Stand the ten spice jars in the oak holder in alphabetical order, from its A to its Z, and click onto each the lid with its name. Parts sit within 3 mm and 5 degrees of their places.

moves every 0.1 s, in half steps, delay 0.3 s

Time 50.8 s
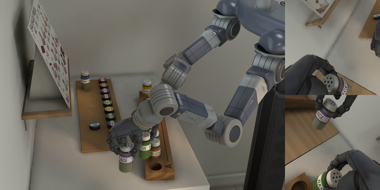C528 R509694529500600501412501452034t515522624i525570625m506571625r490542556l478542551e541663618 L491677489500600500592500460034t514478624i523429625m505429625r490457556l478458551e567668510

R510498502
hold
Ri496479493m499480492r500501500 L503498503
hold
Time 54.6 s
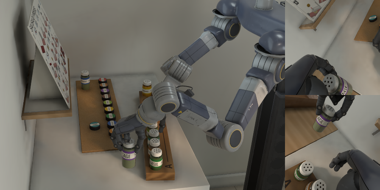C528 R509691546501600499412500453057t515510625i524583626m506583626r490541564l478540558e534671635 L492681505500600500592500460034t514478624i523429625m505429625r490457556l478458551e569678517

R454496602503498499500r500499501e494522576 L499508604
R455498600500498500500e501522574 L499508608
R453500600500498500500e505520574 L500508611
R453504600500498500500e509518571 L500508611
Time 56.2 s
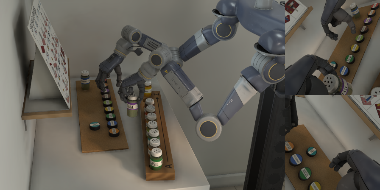C528 R466693634500600499417500445057t515510625i524583626m506583626r490540566l479540559e541682688 L494689598500600500592500460034t514478624i523429625m505429625r490457556l478458551e561690552

R446504592500498500500 L524506593
R444502589501498503500 L526506587
R446502586501498503500 L530506582
R450502581 L531504574
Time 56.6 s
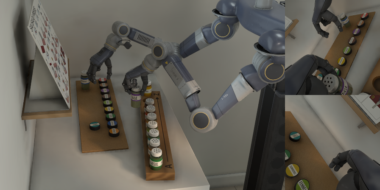C528 R455694655501600500417501444057t515510625i524583626m506583626r490540566l479540559e539677693 L498691620500600500592500460034t515478624i523429625m505429625r490457556l478458551e559688562

R453502574 L531504565502500501500
R460500563 L529504554
R466500553502498501500 L527502544
R475500537 L520500530e494490515
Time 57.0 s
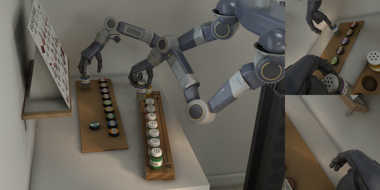C528 R443695674500600500418500443057t515510625i524583626m506583626r490540566l479540559e534668696 L504693637500600500592500460034t515478624i523429625m505429625r490457556l478458551e558686571

R485498526 L516500520
R493498510 L509500508
hold
hold
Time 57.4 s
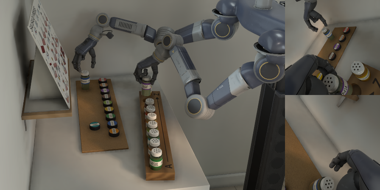C528 R435696685500600500419500442057t515510625i524583626m506583626r490540566l479540559e529660695 L509693646500600500592500460034t515478624i523429625m505429625r490457556l478458551e558685575

R504498500
Lt503460484
hold
R504498495 L502498496
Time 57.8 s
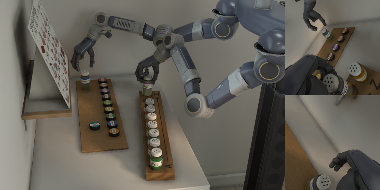C528 R435696686500600500419500442057t515510625i524583626m506583626r490540566l479540559e529659695 L510694647500600500592500460034t515478624i523429625m505429625r490457556l478458551e558685575

R505496493 L501498494
hold
hold
hold
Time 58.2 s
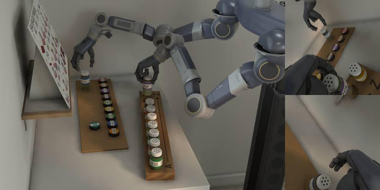C528 R435696686500600500419500442057t515510625i524583626m506583626r490540566l479540559e529659695 L509694647500600500592500460034t515478624i523429625m505429625r490457556l478458551e558685574

R505520498t500505500i500495500m500495500 L506514501
R507540499 L511530500501500498500
R504548500i500495500m500495500 L509536499
R503542499t500504500i500495500m500494500 L503532497
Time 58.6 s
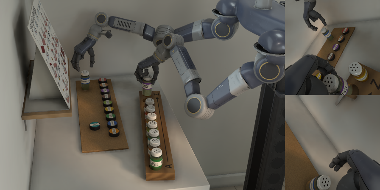C528 R435696686500600500419500442057t515511625i524582626m506583626r490540566l479540559e530660695 L509694647500600500592500460034t515478624i523429625m505429625r490457556l478458551e558685574

R503532497t500504500i500495500m500494500 L503534497
R503518497t500504500i500495500m500494500 L503534497
R504508500t500504500i500494500m500494500 L503528499
Rt499500500i500495500m500499500 L503520499
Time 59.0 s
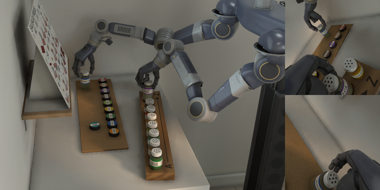C528 R435706686500600500419500442044t515516625i524575626m506575626r490540566l479540559e531664693 L510702647501600501592499460034t515478624i523429625m505429625r490457556l478458551e562689573

Rt500501500i500499500m500499500 L503512499
Rt501517497i499493498m500492497r500500499l500500499
Rt503532491i498486496m499485494r500500497l500500497
Rt504541485i498480494m499480492
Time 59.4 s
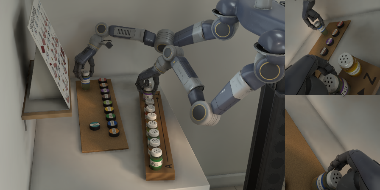C528 R435708686500600500419500442039t515517625i524571626m506572626r490540566l479540559e531664693 L510708647501600501592499460034t515478624i523429625m505429625r490457556l478458551e564691572

R503494497r500500497 Lt502469490i499517496m500515495
R503482497t504540485i498479494m500479492r500500497l501501498e498490506 L503498499t500489498i500506499m500505499
R503468497l501501498e498486510 Lt500501500i500499500m500499500
R516460494i497479493r500500497l501501498 L503496499t500502500i499498500m500498500
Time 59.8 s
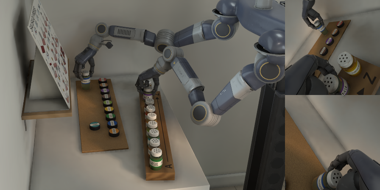C528 R435708686500600500419500442035t515521624i524570625m506571625r490540563l478540556e531664693 L510708647501600501592500460034t514478624i523429625m505429625r490457556l478458551e564691572

R534462486 L503492497t500502500i499497500m500497500
R552470481500502500500t504540484r500501497l500500498 L503476497t500503500i500496500m500496500
R561474474 L500460496t501511500i500489500m500489500r500500503l501502502
R570476464500502500500 L487462479t501508500i500491500m501492500r500501504l500501503
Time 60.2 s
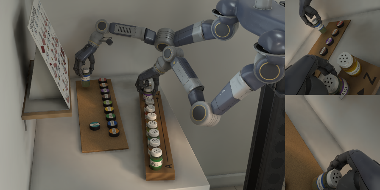C528 R437702685500600500419500442034t515521624i524570625m507571625r490540560l479541554e533666697 L510707647501600501592499460040t514481624i523427625m505427626r490457556l478458551e563691572

R577480457500504500500r500501498l500501498 L472474458500498500500i500495500r500502507l501502506
R584484447 L457486438r500501504l500501503
R587486439498504499500 L448496428502498501500t500499500r500499503l501502503
R587488433499506497500t505540484r499501499 L442504421500496500500r500500502l501501503
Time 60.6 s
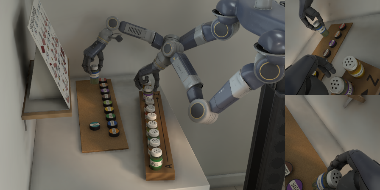C528 R451697679499600500418500443034t515521624i524570625m507571625r490541558l479541552e543677700 L508701644501600500592499460058t515490625i523417626m506418626r490458559l478459553e561689571

R588492427501506498500 L440512416499494502500
R584494425500504500500e531534483 L443516410499494502500r500500502
R583496422500504500500e528528481 L449522406500494500500r500500502
R583496422501506498500 L453524406500492500500r500501501l500500501
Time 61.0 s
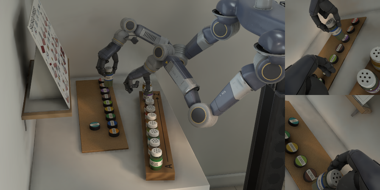C528 R469694665500600500415500447034t515521624i524570625m507571625r490542556l478542551e552688697 L496700628501600501593499463057t515489624i523417626m506418626r490459564l479461558e560689563

R585496423 L459528408499492502500r500501501
R583498429498504499500 L466528412499494502500e511506463
R580498434 L474528417499494502500
R574498444501502498500 L479526428
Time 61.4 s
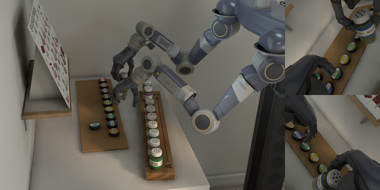C528 R487694649499600500413500450034t516521624i524570625m507571625r490542556l478542551e558695692 L484706609501600501595499467057t515489624i523417626m506418626r490459566l479461559e563691555

R567500455 L484522441500496500500
R554500471 L488516456
R541500485 L494510469
R522500494500500500500 L500506485
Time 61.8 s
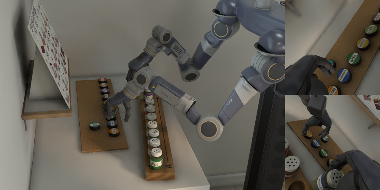C528 R503694635500600500412500452034t516521624i524570625m507571625r490542556l478542551e562699687 L478712592500600500596500471057t515489624i523417626m506418626r490460566l479461560e565693549

hold
L502498501
hold
hold
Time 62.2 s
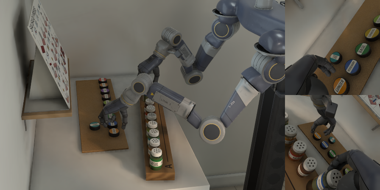C528 R510694632500600500412500453034t516521624i524570625m507571625r490542556l478542551e564701685 L476714586500600500596500472057t515489624i523417626m506418626r490460566l479461560e566693548

hold
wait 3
R504512500 L500512500t500495500i500505500m500505500
R510526498 L497526501
R510534498e540518493 L500532500t500495500m500505500
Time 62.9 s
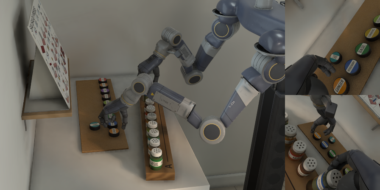C528 R510694632500600500412500452034t516521624i524570625m507571625r490542556l478542551e564700685 L476714586500600500596500472057t515489624i523417626m506418626r490460566l479461560e566693548

R504534500 L502528501t500496500i500505500m500506500
R502534501 L503520499t500496500i500505500m500506500
R503532499 L501510498t500496500i500505500m500506500
R503528499 L503504499t500496500i500506500m500506500
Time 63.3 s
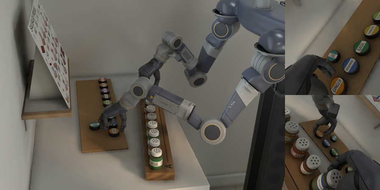C528 R511700632500600500412500452034t516521624i524570625m507571625r490542556l478542551e572704683 L476720586500600500596500472047t515484625i523422626m506423626r490460566l479461560e568694549

R503522499 Lt500501500i500506500m500501500
R503512499 Lt500498499i500501499m500502499
Lt501482496i500506498m500508497r500500498l500499499
Lt503467491i499512497m500514495r500500497l501500497
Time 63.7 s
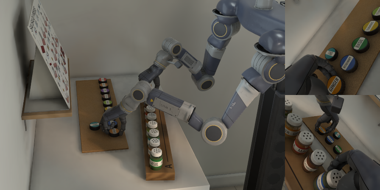C528 R511707632500600500412500452034t516521624i524570625m507571625r490542556l478542551e580707680 L475722586500600500596500472039t515482625i523428626m506429626r490460566l479461560e568695549

Lt502470492i499513497
Li498514497m499515495r500500497l501500497
Lr500500497
Lr500500497l500500497
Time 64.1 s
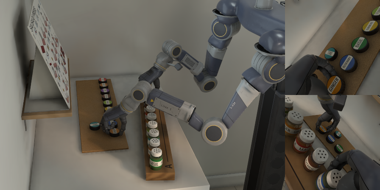C528 R511708632500600500412500452034t516521624i524570625m507571625r490542556l478542551e580707679 L476722586500600500596500472035t516479624i524429625m506429625r490460564l479461558e568695549

L500500500r500500497l500500498
hold
Lr500499497l500499498
L502498501
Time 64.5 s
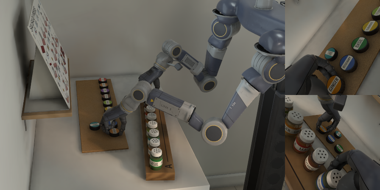C528 R511708632500600500412500452034t516521624i524570625m507571625r490542556l478542551e580707679 L475722587500600500596500472035t515480624i524429625m505430625r490460560l479461554e568695549

hold
Rt502522495i498489498m499489497 L502490501
R502498501t500501500i500499500m500499500 L502476501r499499499l500499499
R502496501t500499500i500501500m500501500 L504464500
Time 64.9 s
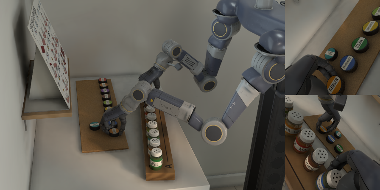C528 R511708632500600500412500452034t516521624i524570625m507571625r490542556l478542551e580707679 L475722587500600500596500472035t515480624i524429625m505430625r491459557l479460552e568695549

R502496501t500498500i500503500m500503500 L512460498
R502484501t500497500i500504500m500504500 L520460498r500499499l500499499
R503466499t500494500i500508500m500507500r500499502l500499501 L526460500
R498456504t500491500i500510500m500509500r501497503l501497503 L530462500500502500500
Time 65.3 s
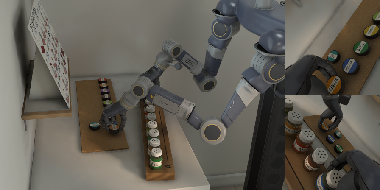C528 R511707632500600500412500452039t516518625i524572626m507573626r490542556l478542551e580707680 L476715587500600500596500472035t515480624i524429625m505430625r490458557l478459552e567694548

R492454514t499494500r500499506l501498505 L535464500500504500500
R478458526t499498500r500499504 L539464499498504499500
R465466537500498500500i499501500r500500503l500500502 L542464498498504499500
R450482546500496500500r500500502l500500502e469476532 L544466499500504500500t502469491i498515496r500499500
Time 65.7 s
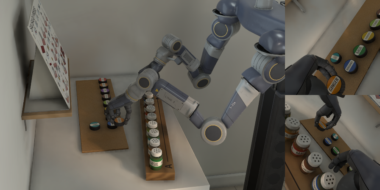C528 R510699633500600500412500452057t516510625i524582626m507582626r490540559l479539554e570703684 L482707587500600500595500470035t515480624i524429625m505430625r490458556l478458551e568694548

R438498554500496500500r500500502e480478533 L546468500501506498500t503467490i498516496m501516494
R428510561500494500500r500500502 L546470500501506498500t503464487i498518495m500518493
R422520565499494502500r500500502l500500502 L546470500500506500500t504460485i498520494m500520492
R420530566499494502500r500500502 L544472499500506500500
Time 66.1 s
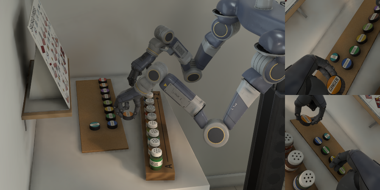C528 R499695643500600500413500450057t515510625i523583626m507583626r490540563l478539557e563698691 L492700586500600500594500467035t515479624i523429625m506430625r490457556l478458551e570695547

R421536564500492500500r500500502 L544474499500506500500t504461485
R423538563500492500500l501500501 L542478498e504500491
R424540561 L538480499501504498500
R428542556501496503500 L531482498501504498500
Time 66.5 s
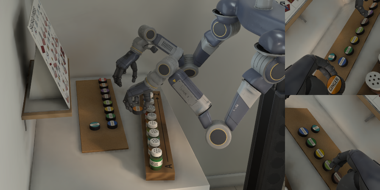C528 R481701657501600500416501446057t515510625i523583626m507583626r490540565l478539559e560694695 L501694586499600500593501463034t515479624i524429625m506430625r490457556l478458551e572697546

R436540549 L529486499
R449532539501498503500 L524490499500502500500
R464524528 L518492499
R480514517 L512494498
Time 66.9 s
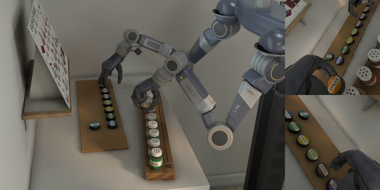C528 R465710670501600500418500443057t515510625i523583626m507583626r490540566l479539559e555690698 L508690586500600500592500461034t515479624i524429625m506430625r490457556l478458551e572697545

R493504506
hold
R503498497500498500500
hold
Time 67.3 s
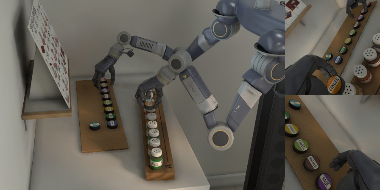C528 R460714675500600500418500442057t515510625i523583626m507583626r490540566l479539559e552687698 L510689586500600500592500460034t515479624i524429625m506430625r490457556l478458551e573697545

hold
R503514499t500505500i500496500m500494500 L512514503
R503528499 L519528506
R503532497i500496500m500494500 L516534504
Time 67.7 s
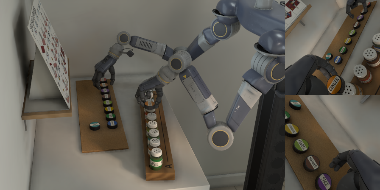C528 R460714675500600500419500442057t515510625i523583626m507583626r490540566l479539559e552687698 L510689586500600500592500460034t515479624i524429625m506430625r490457556l478458551e573697545

R503526499t500504500i500495500m500494500 L508534501
R503520499t500504500i500495500m500494500 L503536499
R503510499t500504500i500494500m500494500 L501534498
R501502498t500504500i500494500m500494500 L503532499
